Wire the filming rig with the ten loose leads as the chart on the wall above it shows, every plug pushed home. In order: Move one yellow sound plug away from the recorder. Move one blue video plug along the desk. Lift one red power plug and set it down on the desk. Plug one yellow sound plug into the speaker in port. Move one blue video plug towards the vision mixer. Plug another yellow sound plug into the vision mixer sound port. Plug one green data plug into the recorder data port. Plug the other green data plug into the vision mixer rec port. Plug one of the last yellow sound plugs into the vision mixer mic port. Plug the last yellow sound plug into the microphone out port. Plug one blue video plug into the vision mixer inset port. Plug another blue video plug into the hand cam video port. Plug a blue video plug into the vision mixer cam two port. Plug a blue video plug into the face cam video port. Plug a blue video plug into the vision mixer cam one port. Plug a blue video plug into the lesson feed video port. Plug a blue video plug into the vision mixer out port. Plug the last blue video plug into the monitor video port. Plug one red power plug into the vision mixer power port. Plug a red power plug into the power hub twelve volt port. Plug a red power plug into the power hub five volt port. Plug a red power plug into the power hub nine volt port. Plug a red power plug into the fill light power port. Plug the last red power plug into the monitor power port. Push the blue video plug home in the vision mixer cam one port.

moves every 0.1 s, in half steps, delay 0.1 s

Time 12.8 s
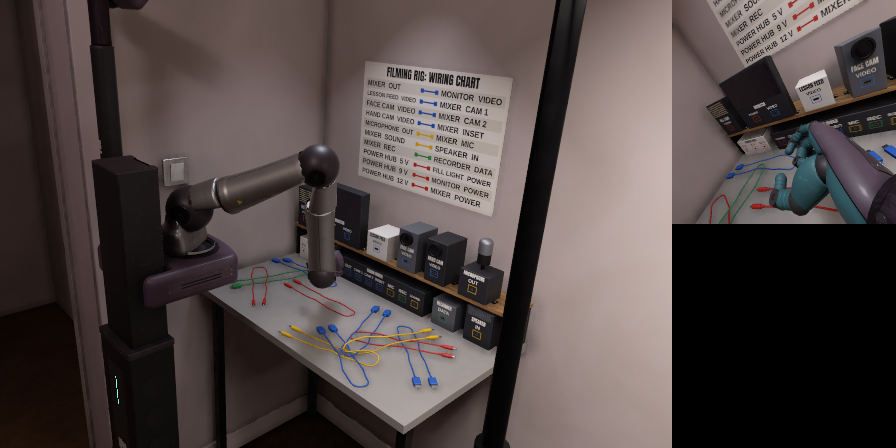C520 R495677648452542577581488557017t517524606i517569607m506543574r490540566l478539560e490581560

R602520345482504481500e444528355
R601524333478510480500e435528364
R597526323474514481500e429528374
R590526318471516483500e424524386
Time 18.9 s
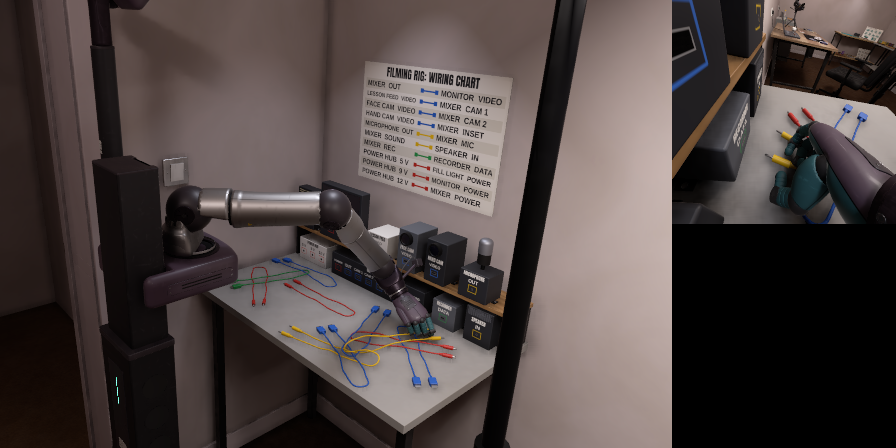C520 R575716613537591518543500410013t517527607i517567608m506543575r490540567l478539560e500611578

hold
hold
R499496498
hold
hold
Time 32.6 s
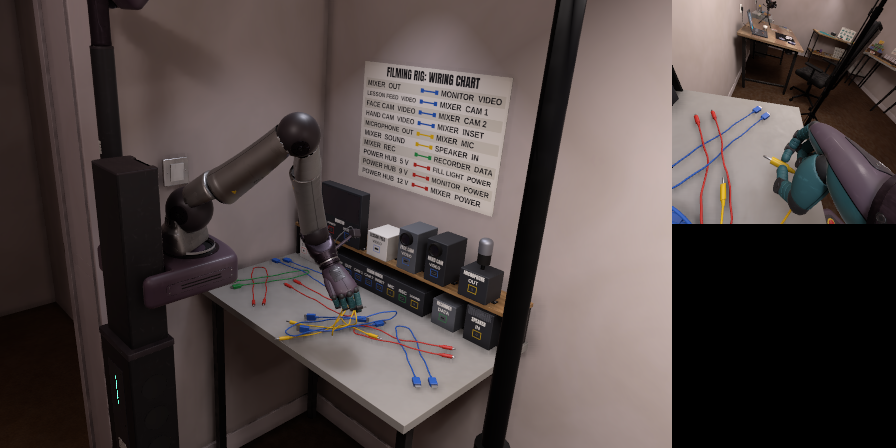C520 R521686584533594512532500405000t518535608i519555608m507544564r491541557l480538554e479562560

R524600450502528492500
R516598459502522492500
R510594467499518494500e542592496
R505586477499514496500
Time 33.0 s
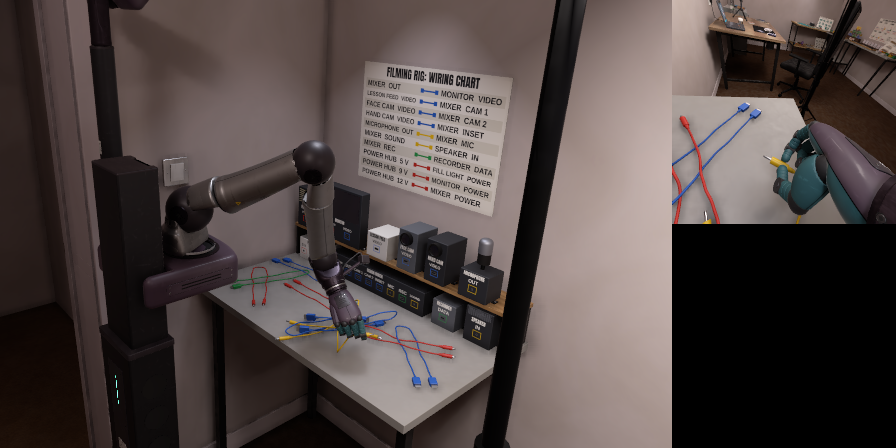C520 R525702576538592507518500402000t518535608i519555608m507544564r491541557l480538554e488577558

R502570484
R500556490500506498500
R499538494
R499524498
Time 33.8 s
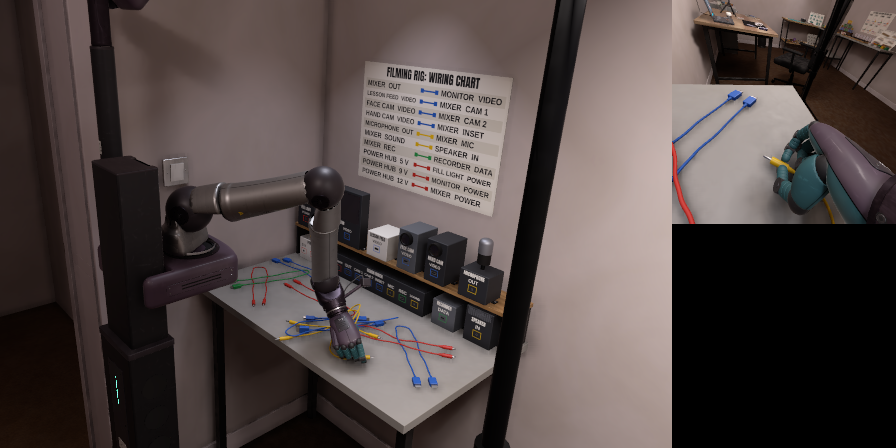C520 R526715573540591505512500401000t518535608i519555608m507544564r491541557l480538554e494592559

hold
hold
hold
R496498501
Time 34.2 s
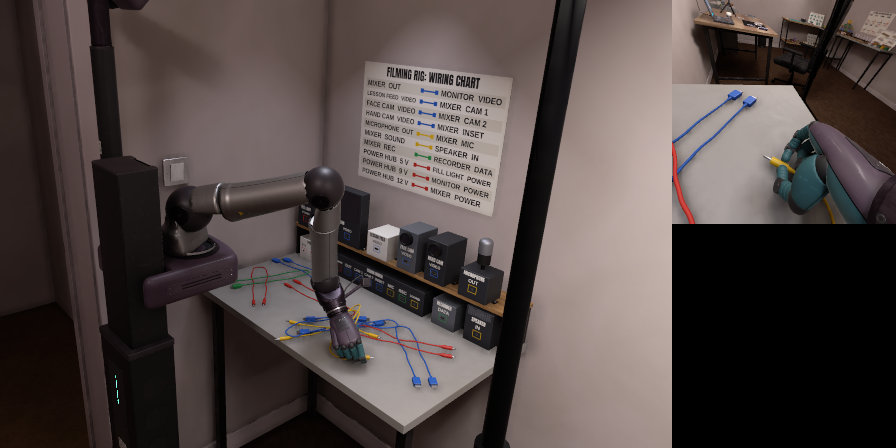C520 R526715573540591505512500401000t518535608i519555608m507544564r491541557l480538554e494592559

hold
hold
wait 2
Rt502516490i503485491l499500500
Rt501500500i500499500l500500501
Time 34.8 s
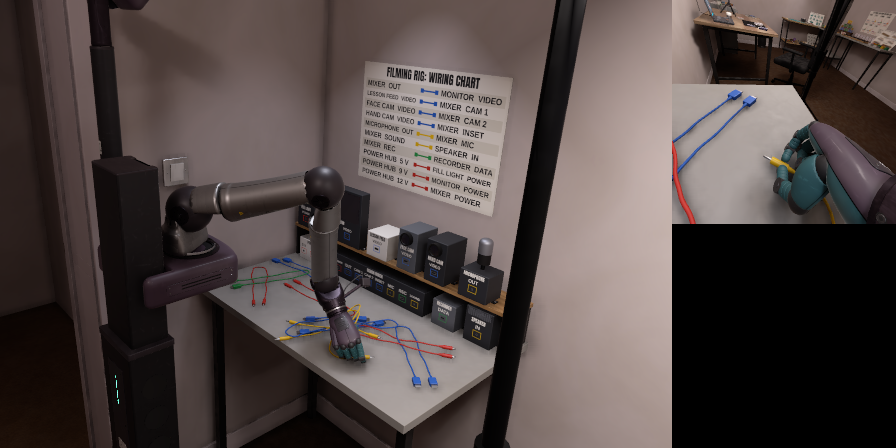C520 R526715574540591505512500401000t518535608i519555608m507544564r491541557l480538554e494592559

Rt500498500i500502500l501500500
Rt500496500i500505500l501500500
Rt499491500i499510499m500499503r500500502l500500501
Rt499494499m500500506r500499504l500500503
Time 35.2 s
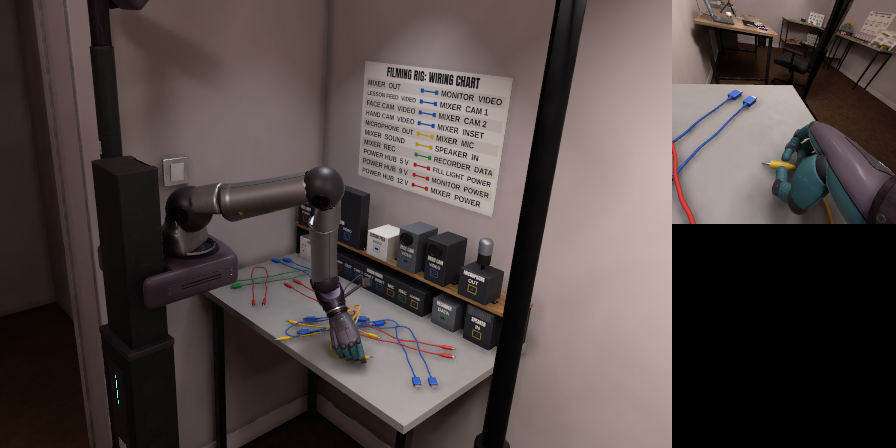C520 R526715574540591505512500401004t518532608i519558608m507544564r491541557l480538554e494592559

Rt499498499i499504500m500499507
Rm500500506r499500506
Rt500502499m500500504r499501504l500500502
Rm500500503r500501503
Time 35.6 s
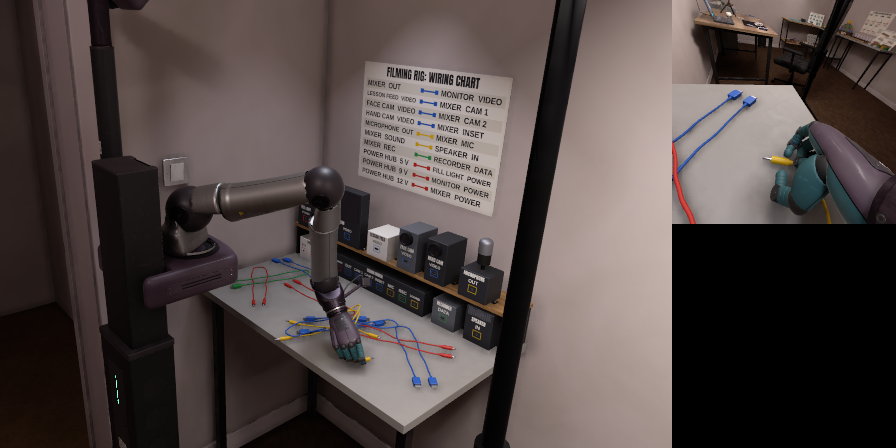C520 R526715574540591505512500401010t517529607i518564608m507543572r490540563l479538557e494592559

Rr500500502
Rl500501501
hold
Rl500501501
hold
R498496500t499494501i499506500
R498492500
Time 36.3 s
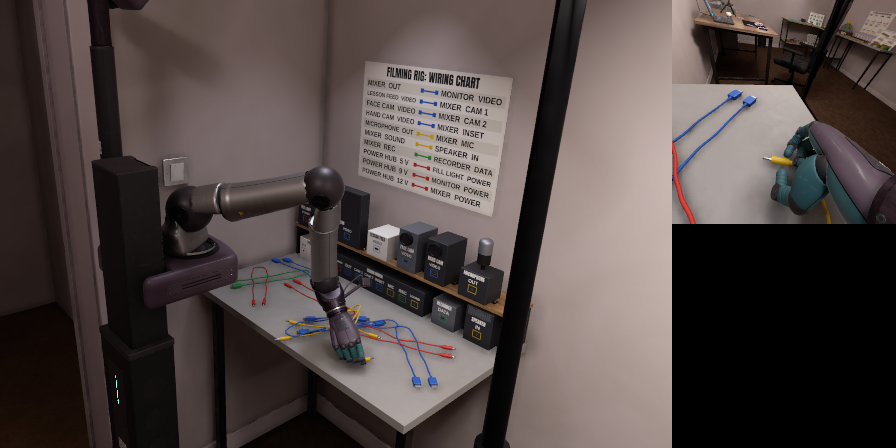C520 R526715574540591505512500401009t517530606i518564608m507543574r490540566l479539559e494592559

R498480500504496499500t499495500
R496466501510488500500i500501499
R490446506524468504500
R484428515543438510500e417392400
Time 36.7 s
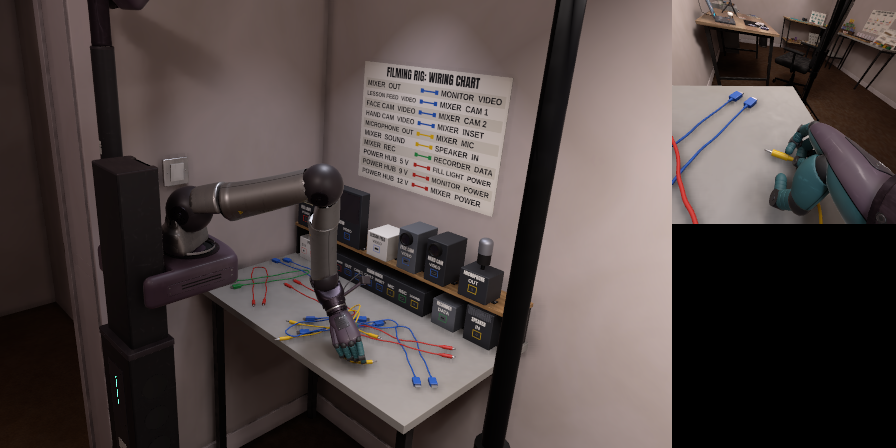C520 R526713574540591507514502401018t516524607i517570608m507543574r490540566l479539560e493589558

R474414525553410519500e386374381
R464408539554386523500e372372396
R453412551533380516500e389396429
R445424561502386499500e421432459
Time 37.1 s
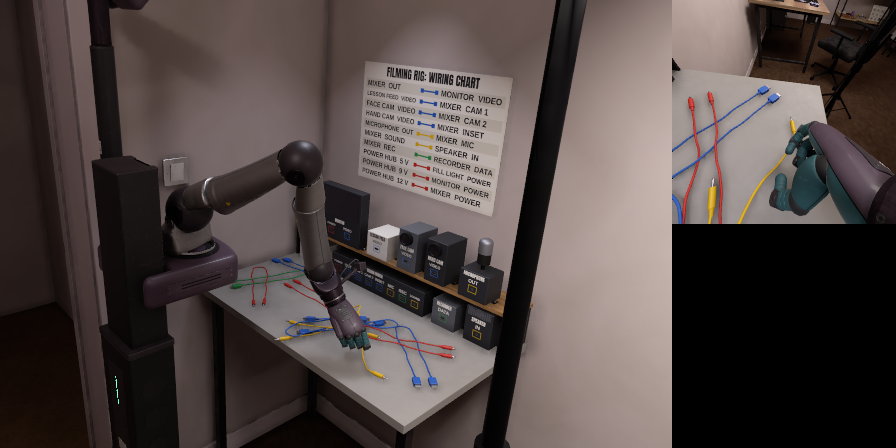C520 R523702578524588542549526417018t516524606i517570607m507543574r490540566l479539560e479572543

R441444566477400474500e456478461
R444466571466410451500
R454484571474412447500
R464496574487404458500
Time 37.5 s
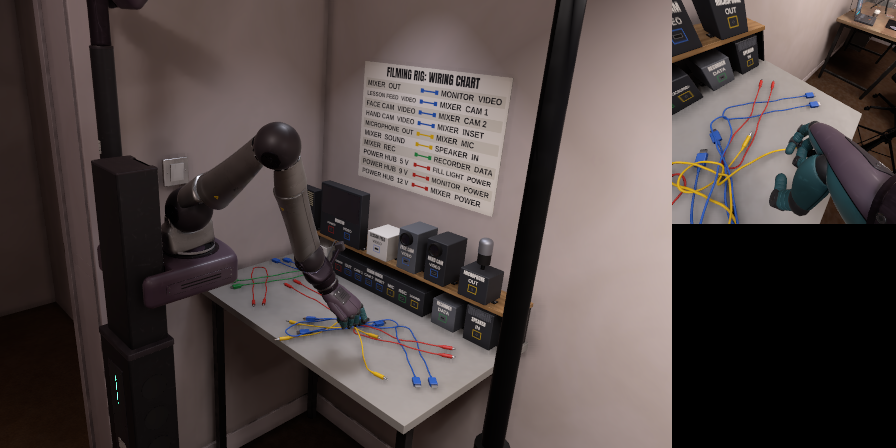C520 R514692588503589545588519456018t516524606i517570607m507543574r490540566l479539560e470565536

R473506572498396475500
R476518568500390490500
R477526564501386496500
R477530562500384498500
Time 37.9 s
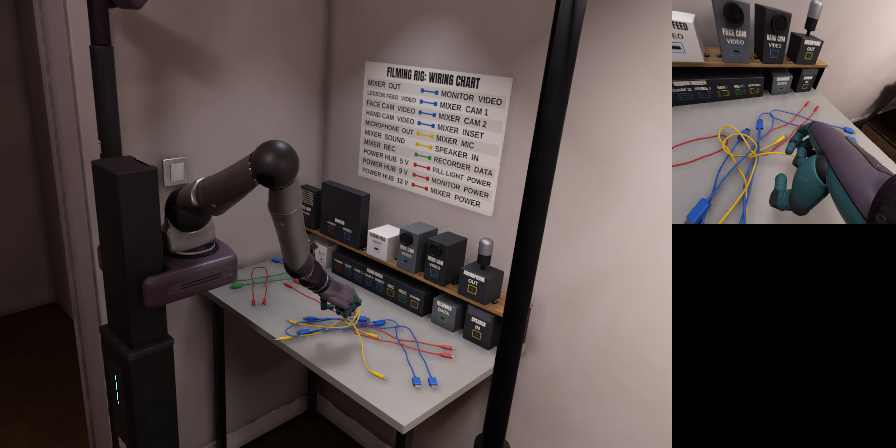C520 R509692599497591540600500506018t516524606i517570607m507543574r490540566l479539560e469573528

R480530561500384500500
R480530561500384500500e512640449
R479530563500386500500e532642479
R478528567500386500500
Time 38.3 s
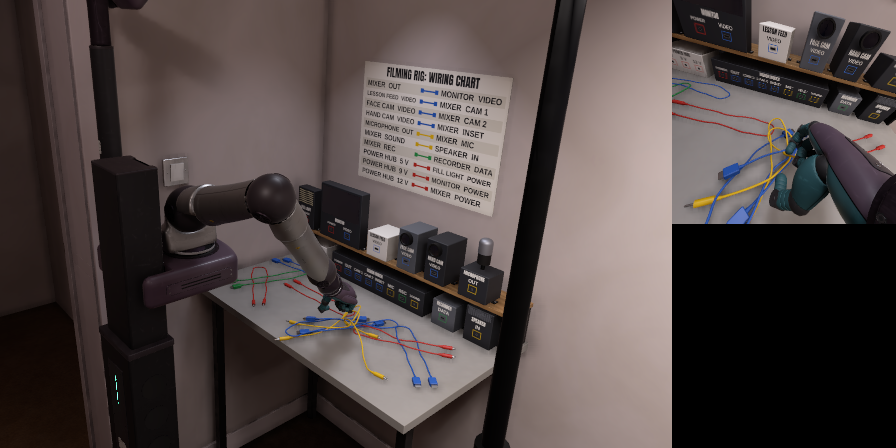C520 R505697609474592531577500563018t516524606i517570607m507543574r490540566l479539560e469589518

R478526567502390500500
R479526563502396500500
R479522555502412500500
R482516541500432500500
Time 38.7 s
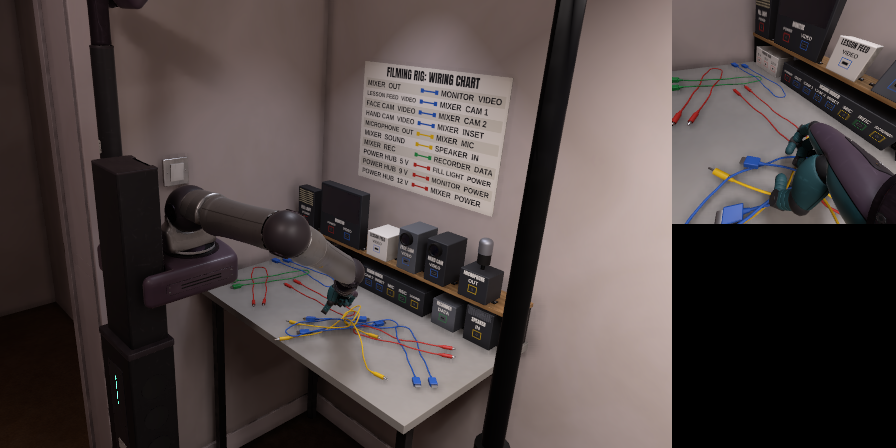C520 R501702618461592511528500596018t516524606i517570607m507543574r490540566l479539560e478608522

R487510528500456500500
hold
hold
hold
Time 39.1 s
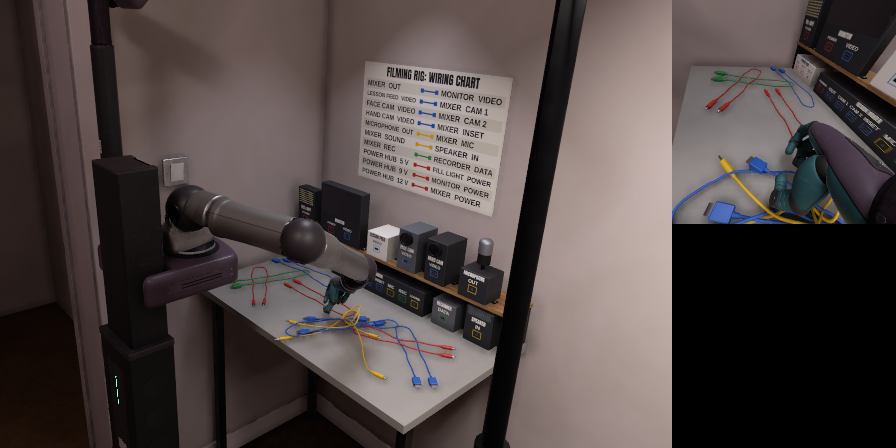C520 R499704623460592499498500600018t516524606i517570607m507543574r490540566l479539560e485614530

hold
hold
R499498498504500499500
R497498493513500497500
R495498486526500496500
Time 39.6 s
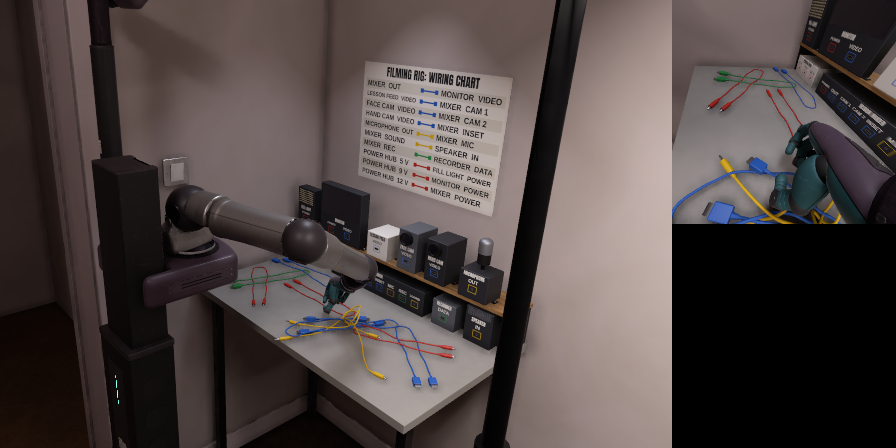C520 R499704623460591499497500600018t516524606i517570607m507543574r490540566l479539560e485614531

R494500482536500494500
R495500478545500494500
R495500478549500493500
R496500481542500496500
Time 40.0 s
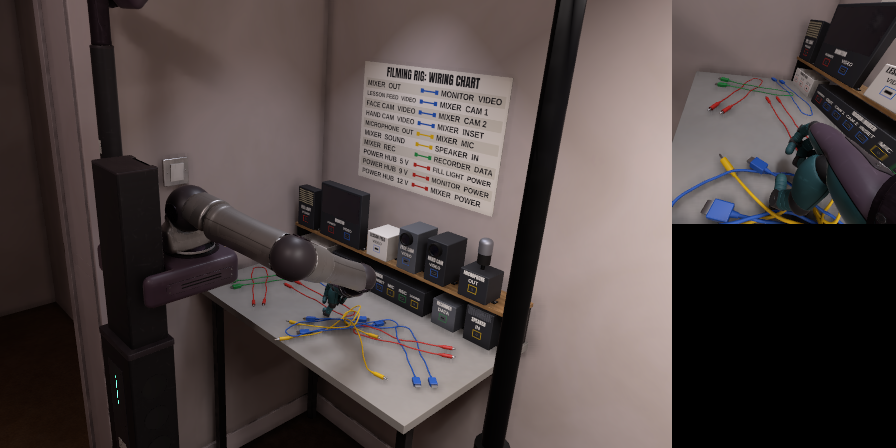C520 R499704622462591514496484599018t516524606i517570607m507543574r490540566l479539560e478623523

R497500485534500496500e446576467
Re467548482
hold
R498500500
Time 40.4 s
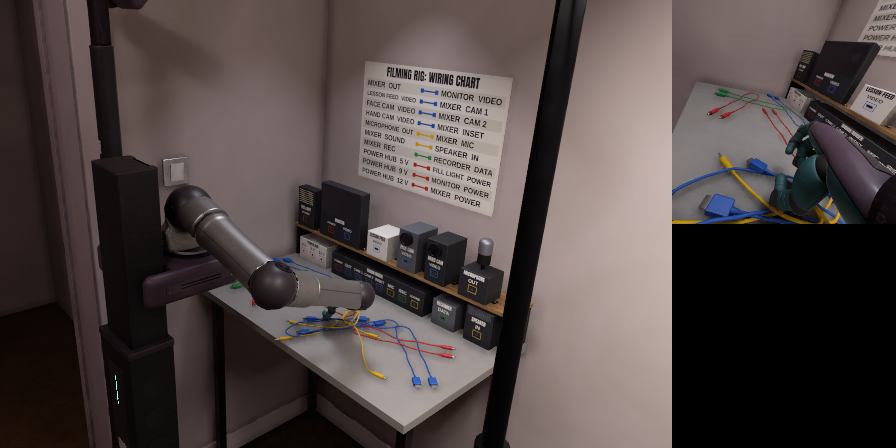C520 R498704620464588532496464593018t516524606i517570607m507543574r490540566l479539560e469635516

hold
hold
hold
hold
R491504502492504500500
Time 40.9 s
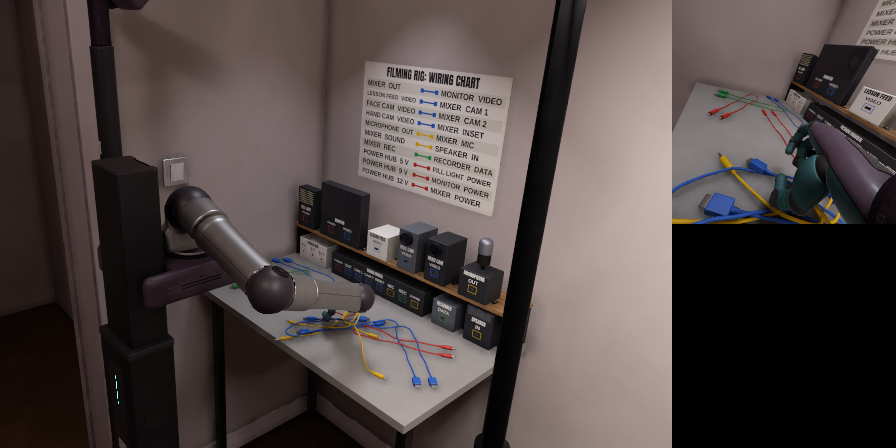C520 R498704620464587533496463593018t516524606i517570607m507543574r490540566l479539560e469636516

R484508507484510500500
R472518516467518499500
R462526522453526499500
R457534525449528500500
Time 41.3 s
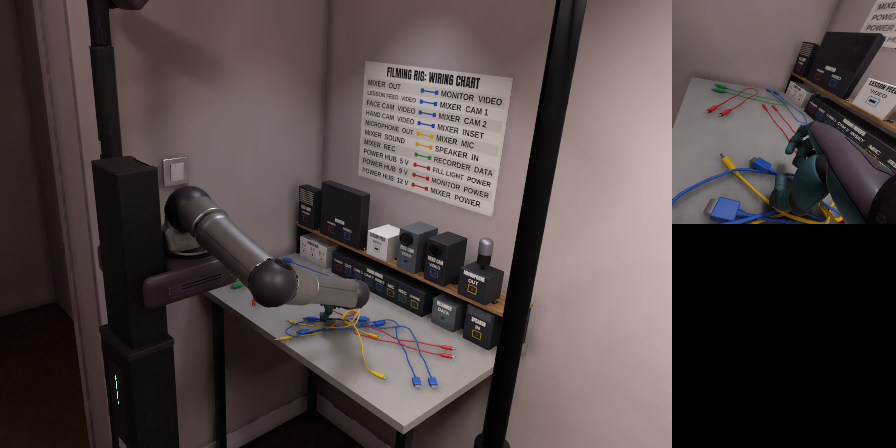C520 R495707621466591523503477597018t516524606i517570607m507543574r490540566l479539560e472628517

R460538521452526503500
R472538516465520502500
R482536508
R491528504490506500500
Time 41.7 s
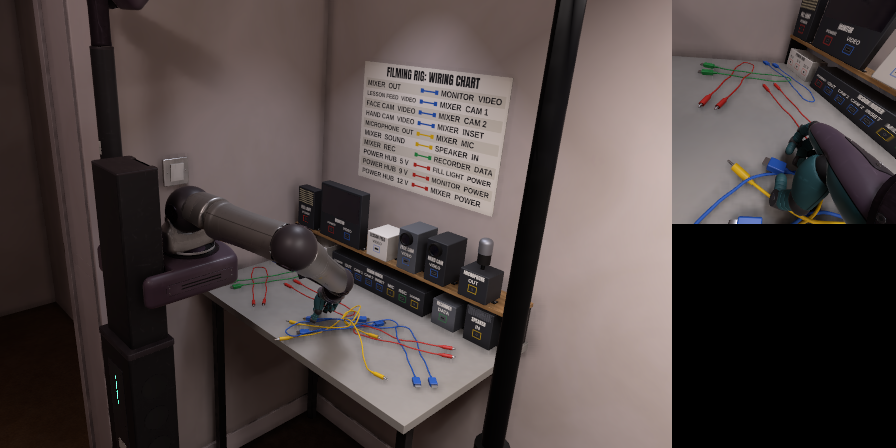C520 R491712623466594507514497599018t516524606i517570607m507543574r490540566l479539560e480615524

R496522501
R498512500498502500500
hold
hold
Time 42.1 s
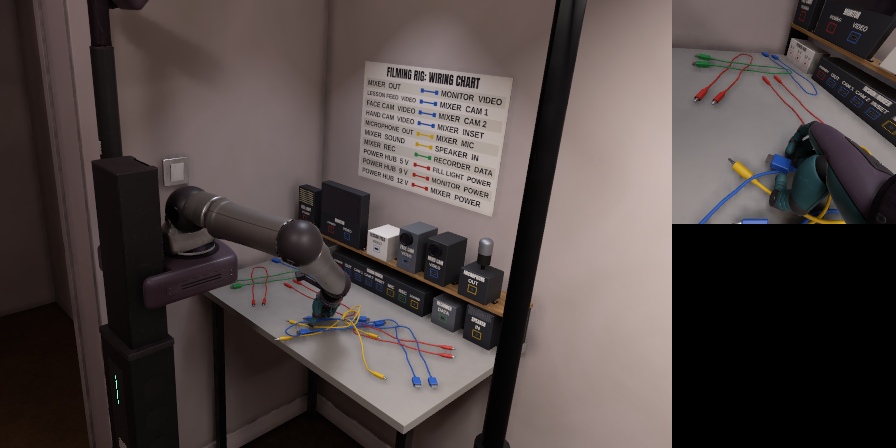C520 R490716623466594505516500599018t516524606i517570607m507543574r490540566l479539560e483614528

hold
hold
Rt501505500i501495500
hold
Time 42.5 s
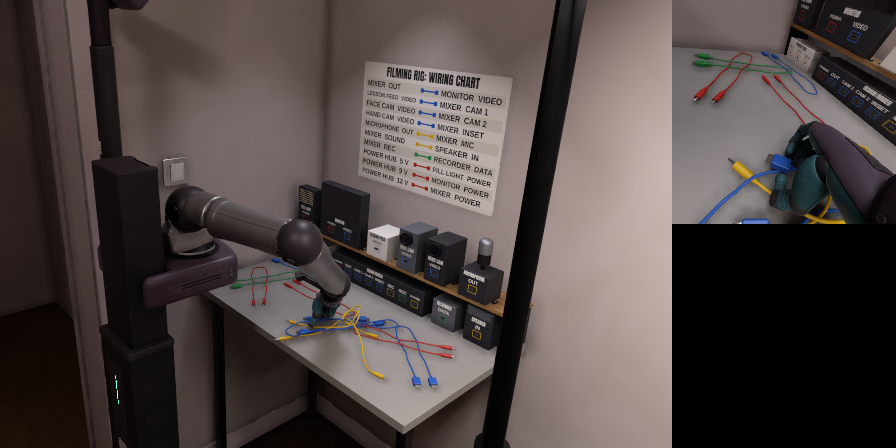C520 R490716623467594505516500599017t516524606i517570607m507543574r490540566l479539560e483614528

hold
Ri500496501
Rt500501500i500496501
Rt500502500i500495500
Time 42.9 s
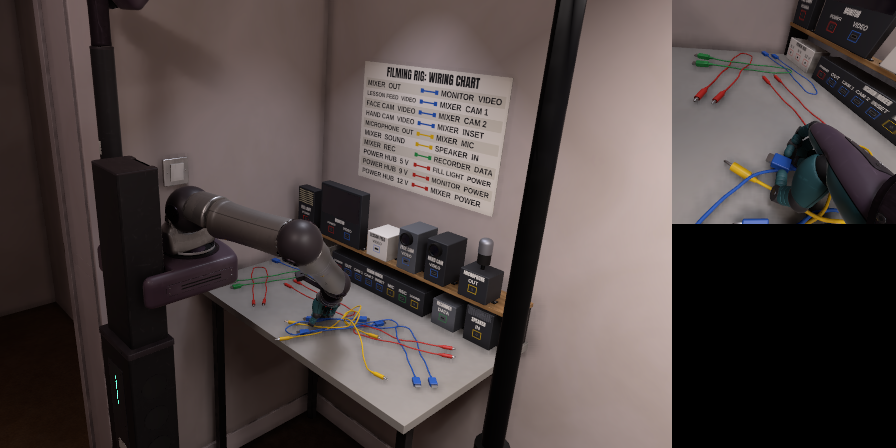C520 R490716623467594505516500599010t517529606i518564608m507543574r490540566l479539560e483614528

R498500500i500500499
R498502500t501511495i502489494m500500499r500500499l500500499
R498504500t503522488i505479487m500500497r500500497l501500497
R498506500t504529482i506473481
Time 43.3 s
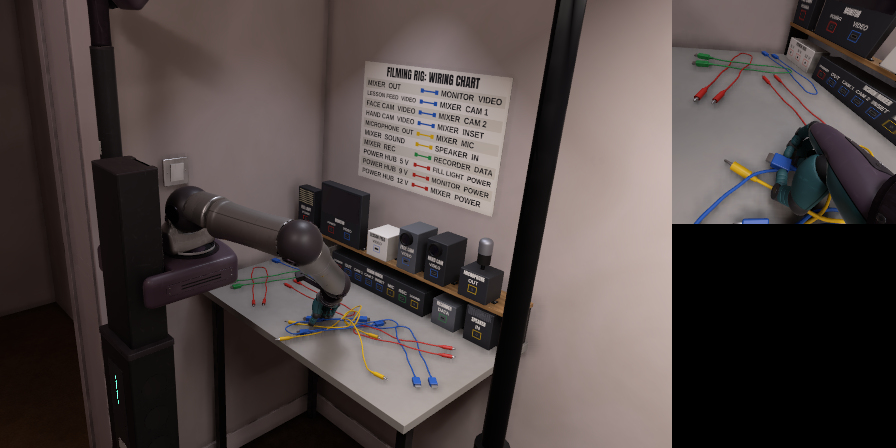C520 R490716623467594505516500599007t517530607i518561607m507543573r490540565l478539559e483614528

R498506501t504529481m500500497r500500497
Rt503530480m500500497r500500497l501500498
R498506500i506474481m500500497l501500498
R498504500i506473481m500500497r500500497l500500498
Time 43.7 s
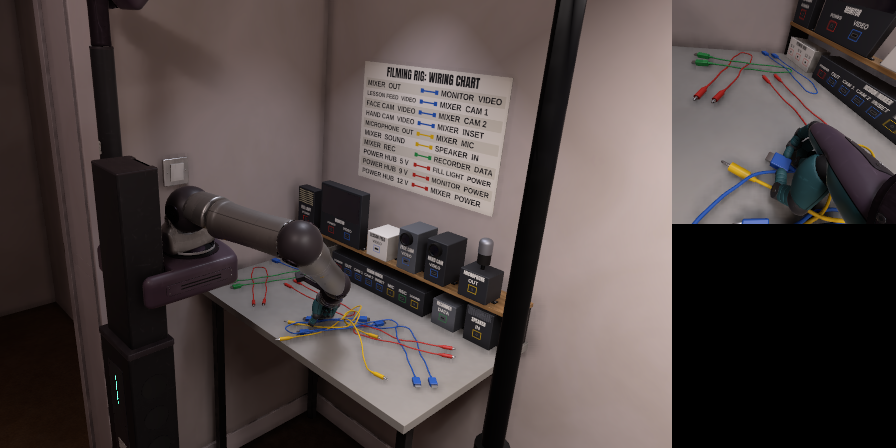C520 R490717623467594505516500599006t518531607i518561607m507543569r490540562l479539556e483614528

Rt503529479m500500497r500500497l500500498
hold
Rt503529479i506472480m500500497r500501497l500501498
hold
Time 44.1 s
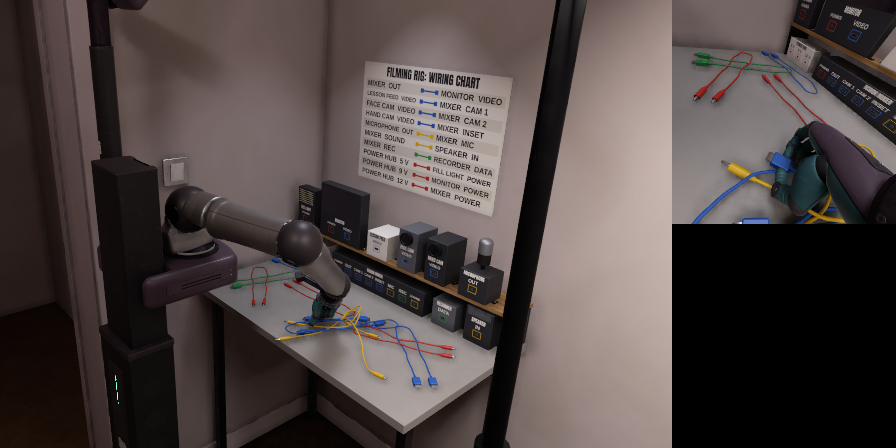C520 R490717623467594505516500599006t518531607i518561608m507543566r490540559l479539553e483614528

hold
Rt503529479m500501499l502498502
hold
hold
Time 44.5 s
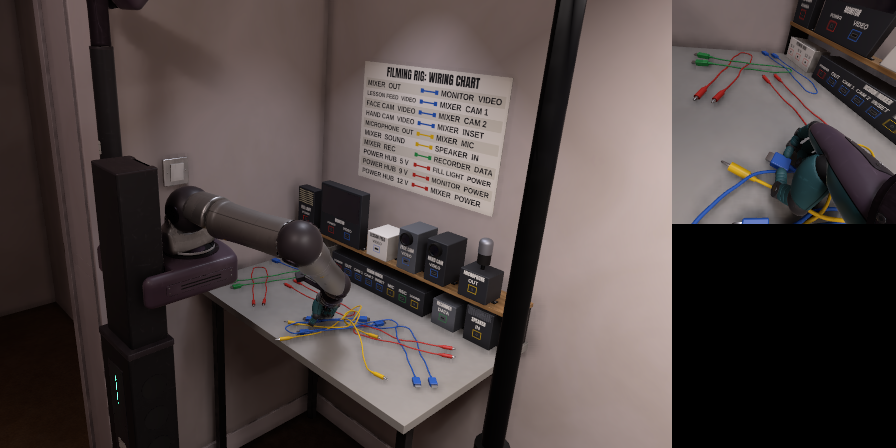C520 R490717623467594505516500599006t518531608i518561608m507544564r490541557l479539553e483614528

hold
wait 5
R498496501
R498484500
R506458499500504500500
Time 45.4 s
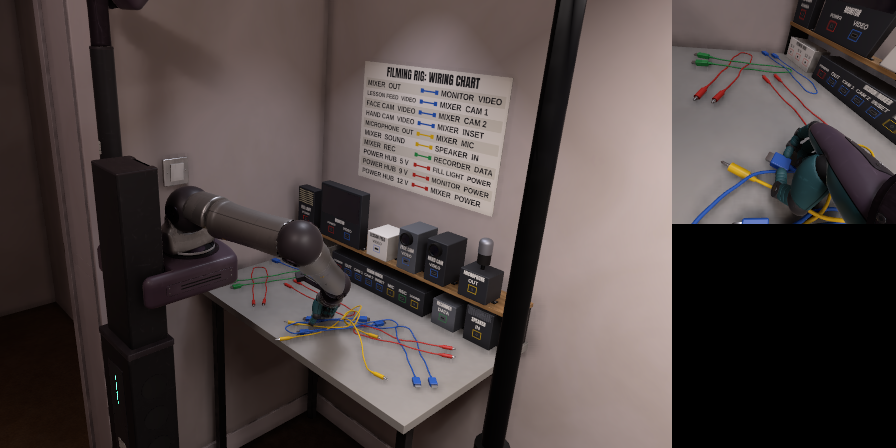C520 R490716623467594505516500599006t518531608i518561608m507544563r490541557l480538554e483614528

R517426496500510500500
R539390491501518502500
R559364487501526502500
R576344483501534502500
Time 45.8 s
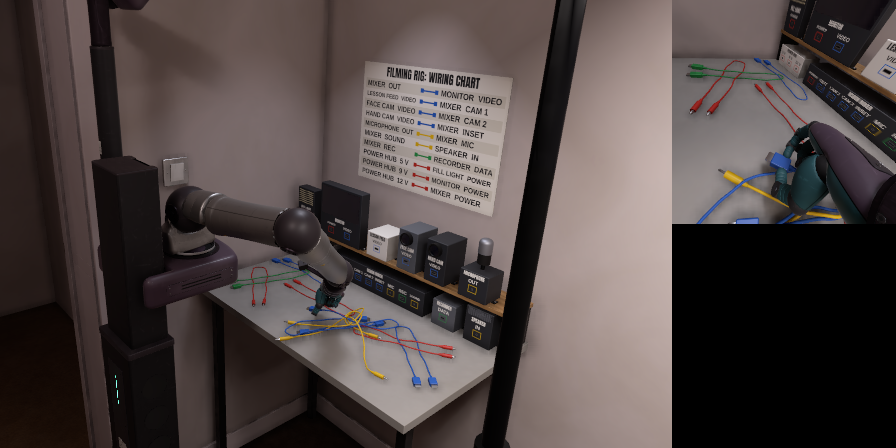C520 R494705623466594507522500598006t518531608i518561608m507544563r490541557l480538554e481607526

R586332483501538504500
R590326482503542505500e448394486
R595324481503542505500e447400492
R593322481503542503500e445402497
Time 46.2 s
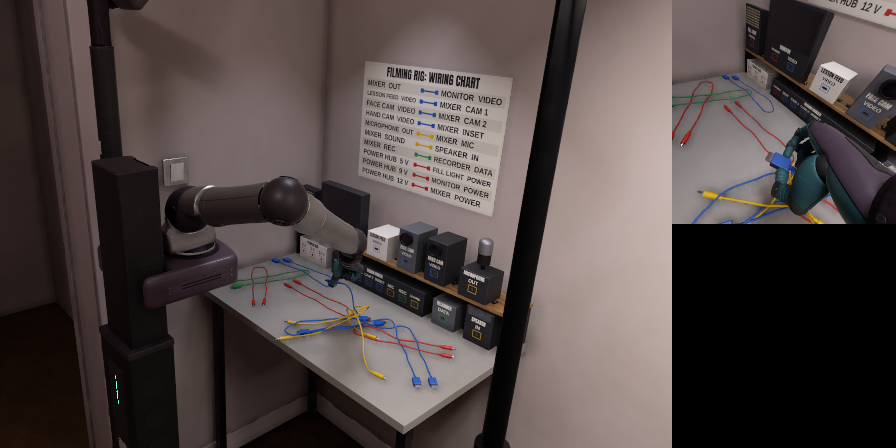C520 R508679620467593515541500591006t518531608i518561608m507544563r490541557l480538554e474590523

R591322480503542503500e447402508
R577318485503540503500e443400515
R562314488503538503500e440400521
R541308493503534503500e431398525
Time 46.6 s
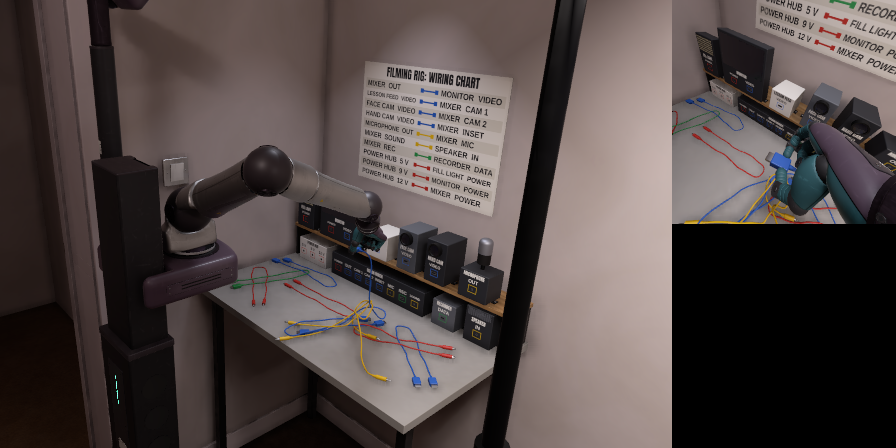C520 R522652618470592523560500580006t518531608i518561608m507544563r490541557l480538554e466574524

R522304495503530503500e423400529
R507312497501526502500e422408533
R498328500501524502500
R496362499501518502500
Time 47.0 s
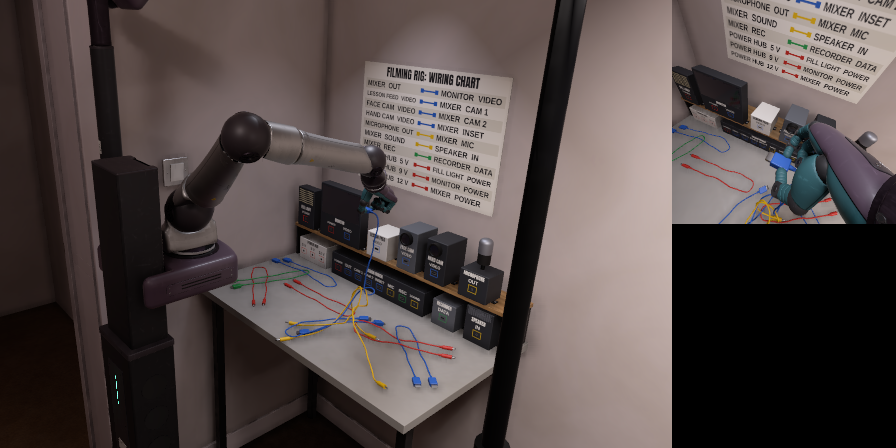C520 R526622617473592529573499569006t518531608i518561608m507544563r490541557l480538554e455558528

R496400501501512502500
R498440501
hold
R498488500500502500500
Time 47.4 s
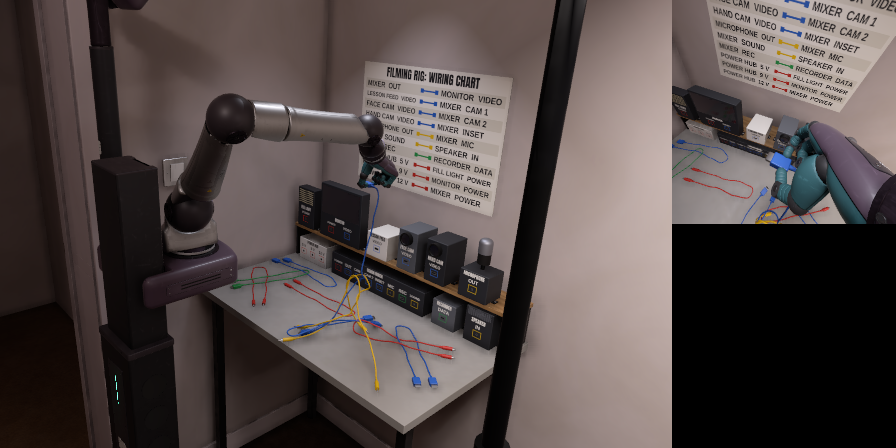C520 R526607617474591531577500563006t518531608i518561608m507544563r490541557l480538554e447550532

hold
hold
hold
hold
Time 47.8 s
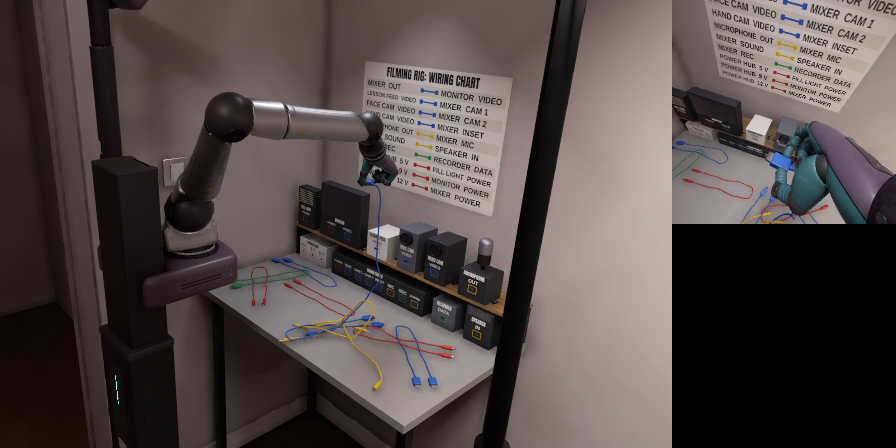C520 R526606617475591532578500563006t518531608i518561608m507544563r490541557l480538554e446550532

hold
hold
hold
hold
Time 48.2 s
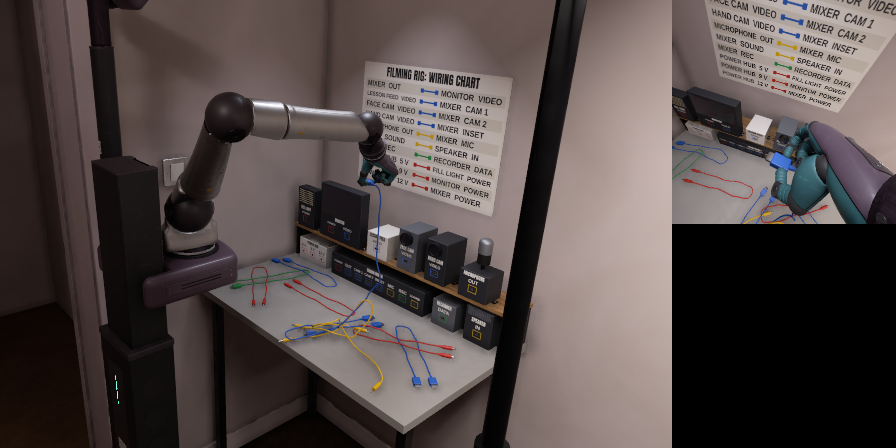C520 R526606617475591532578500563006t518531608i518561608m507544563r490541557l480538554e446550532

hold
hold
hold
R498494500
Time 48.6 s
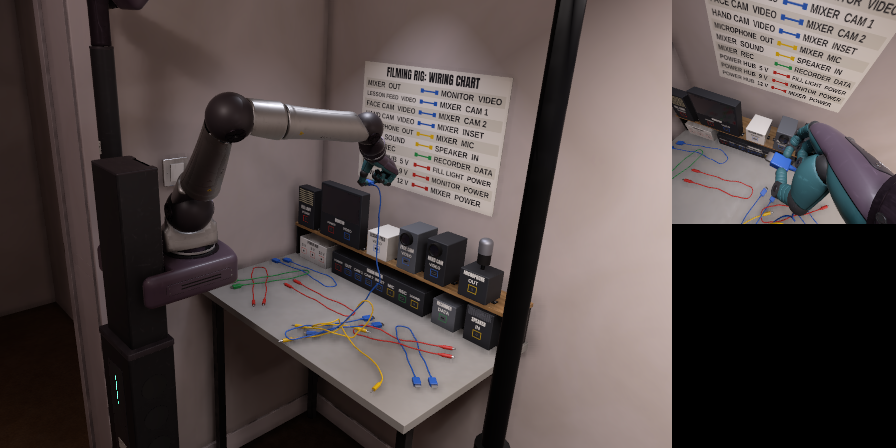C520 R526606617475591532578500563006t518531608i518561608m507544563r490541557l480538554e446550532

R500488502500502500500
R500476502500504500500
R501464504500506500500
R501450504500510500500
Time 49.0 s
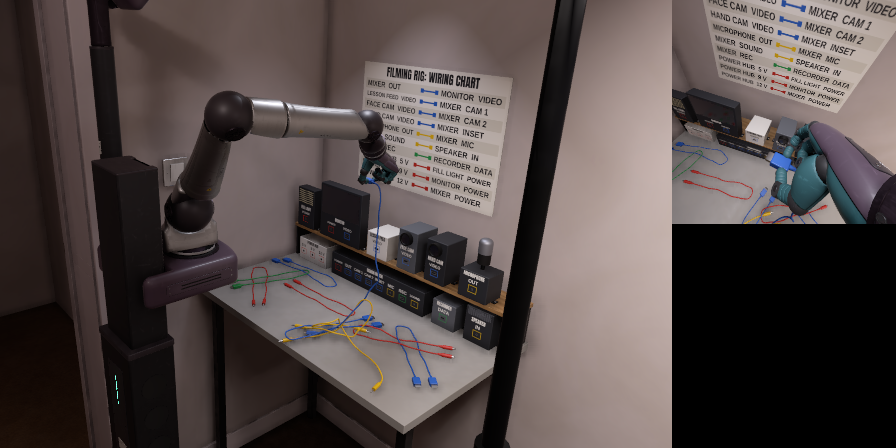C520 R526604617475591532578500562006t518531608i518561608m507544563r490541557l480538554e446549533

R501440504500512500500
R501432506500514500500
R503426507500514500500
R503424507500514500500
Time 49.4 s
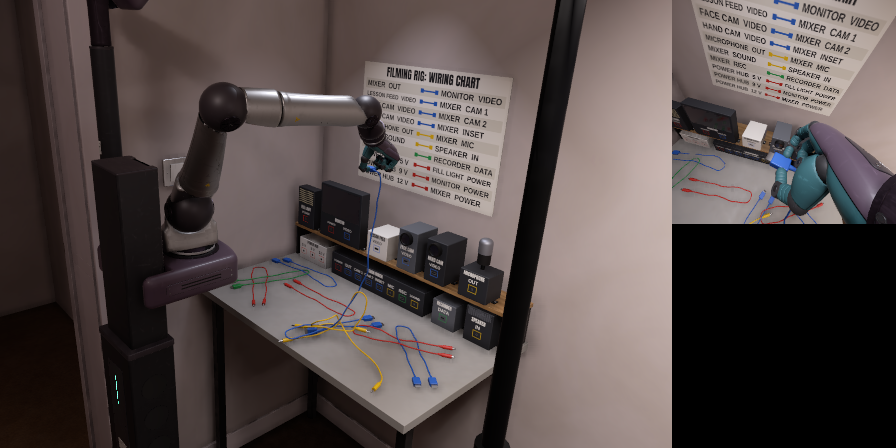C520 R527595618477591534582500557006t518531608i518561608m507544563r490541557l480538554e443545536

R503422507500514500500
R503422507500514500500e479478528
R502422509500514500500e481478528
R503424507500514500500e483480529
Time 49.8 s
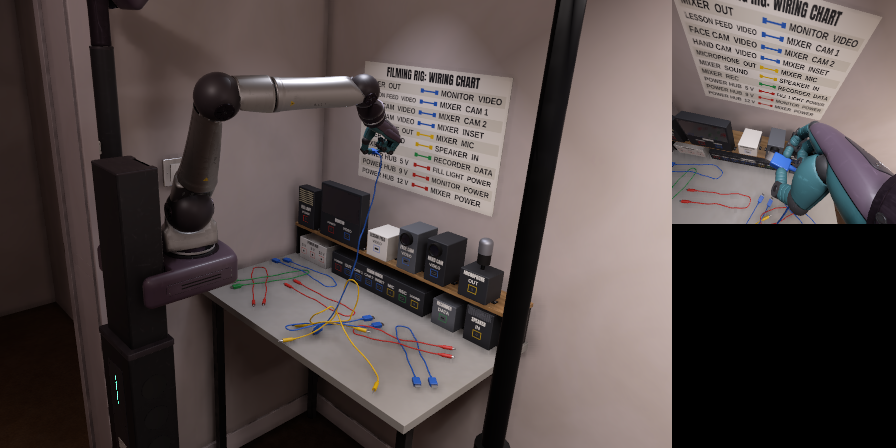C520 R528583619480591535586500550006t518531608i518561608m507544563r490541557l480538554e439541541

R503424507500514500500e482480531
R503424507500514500500e484480531
R503426507500514500500e486482532
R501434506500512500500e489486528
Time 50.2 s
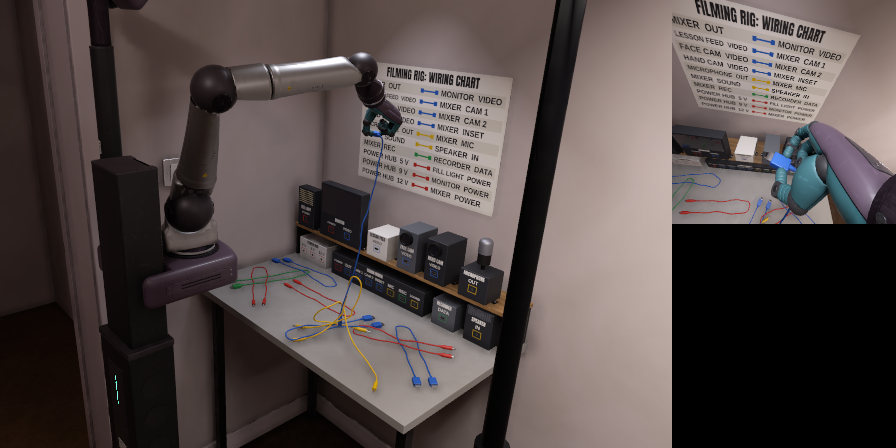C520 R529572620482591537590500544006t518531608i518561608m507544563r490541557l480538554e436538546

R501446504500512500500e493490523
R499458504
R500470502500506500500
hold
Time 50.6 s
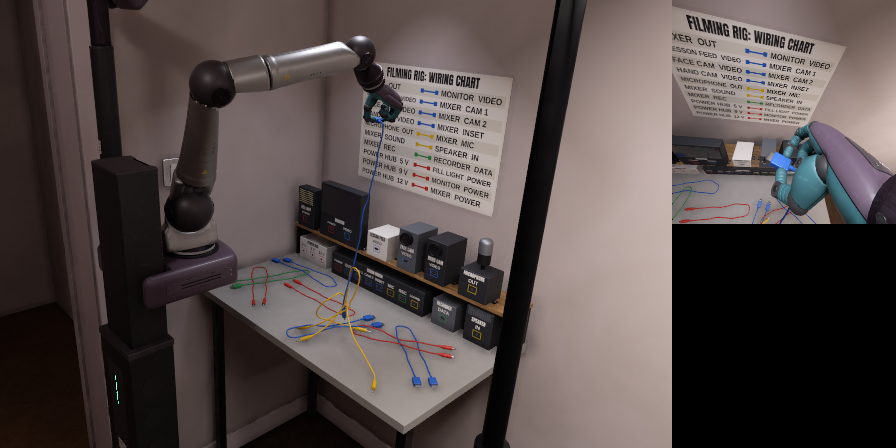C520 R529564621484591538592500538006t518531608i518561608m507544563r490541557l480538554e435536550

hold
hold
hold
hold
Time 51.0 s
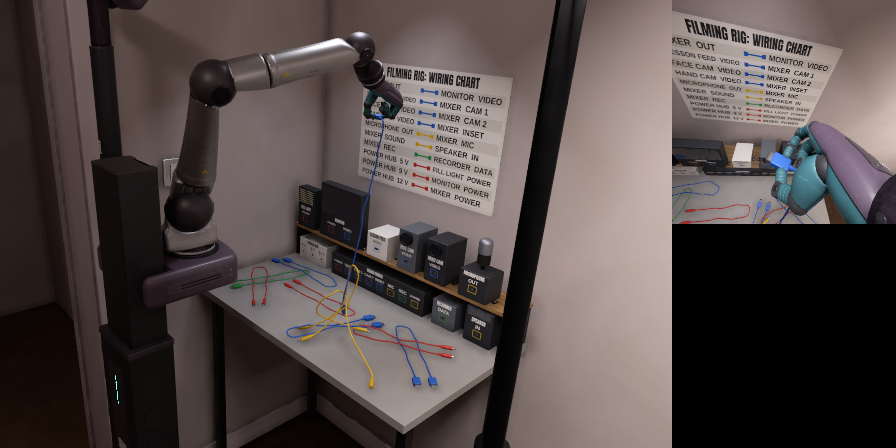C520 R529562621485591538593500537006t518531608i518561608m507544563r490541557l480538554e435536551

hold
R499494498500506500500
R497488497498512500500
R495478495497524497500
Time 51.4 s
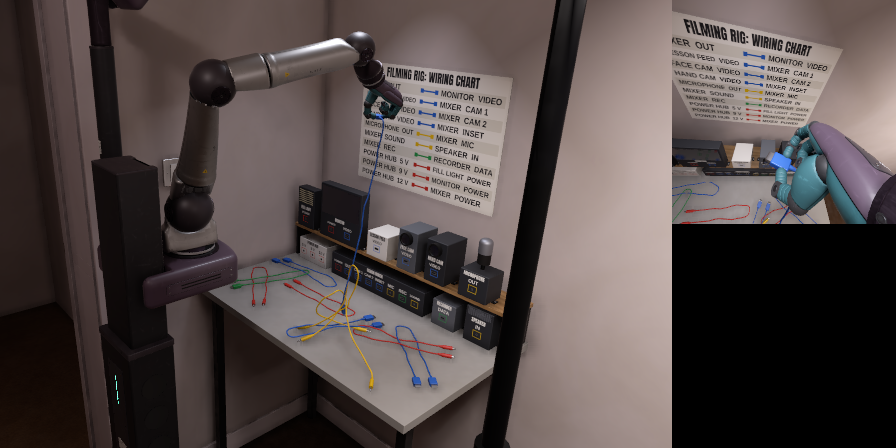C520 R529562621485591538593500536006t518531608i518561608m507544563r490541557l480538554e435536551

R492470492495534497500
R488460491494546499500
R488452489492556498500
R488448489492562498500
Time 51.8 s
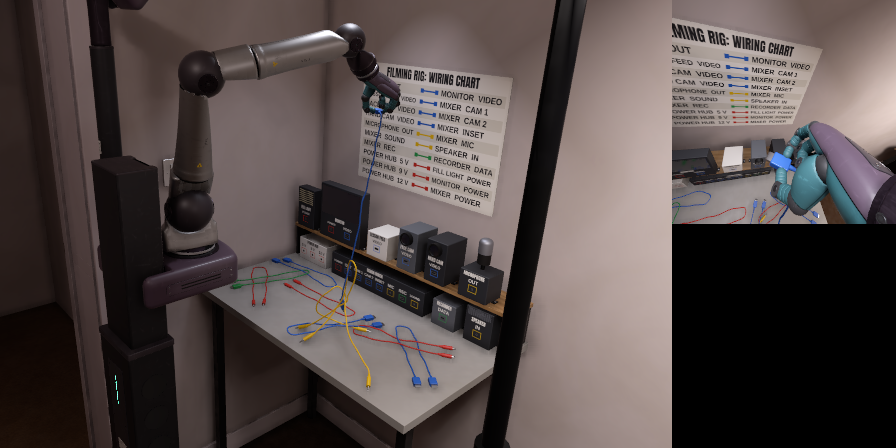C520 R529558620493592538598500518006t518531608i518561608m507544563r490541557l480538554e428532557

R489446487492564500500
R487444487492564500500
R489444485492566500500
R489444485491566502500
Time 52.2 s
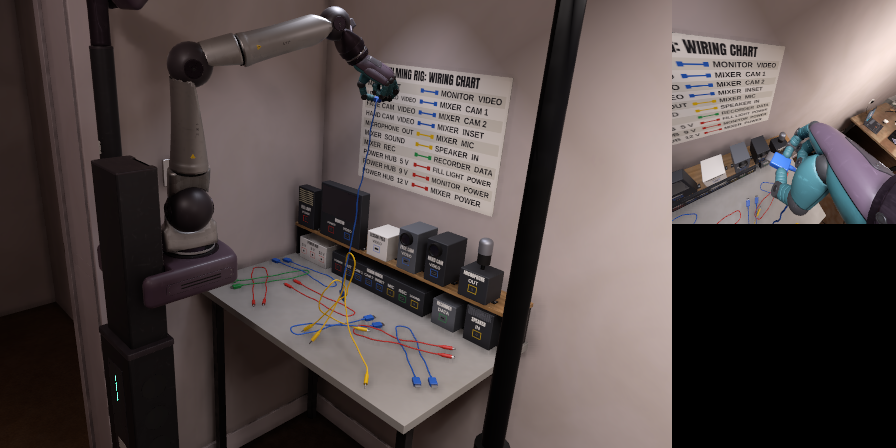C520 R528550618505594534599500484006t518531608i518561608m507544563r490541557l480538554e418528571

R489444485491566502500
R491444486491566502500
R493446486493566504500
R494450488493560504500
